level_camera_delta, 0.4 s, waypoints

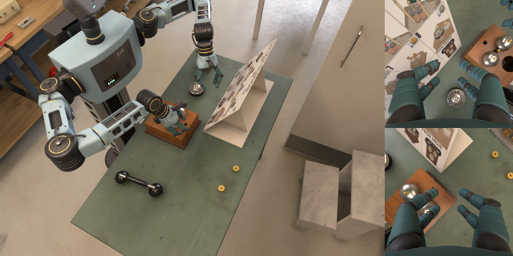R -95 944 599, 41 90 11, 29 -1 -96, 36, tips 19 -26 131, 19 26 131, -19 25 131, -19 -25 131. L 26 906 778, 9 90 -42, -98 0 -21, 36, tips 19 26 131, 19 -26 131, -19 -26 131, -19 26 131. Base. Camera 1953, -4 85 53, 100 5 0

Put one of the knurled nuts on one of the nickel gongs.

R499492344501500500499t500500500i500500500m500502501r500498500 L442539356497472500499t500500501i500500500m500499500r500501500 B500500500
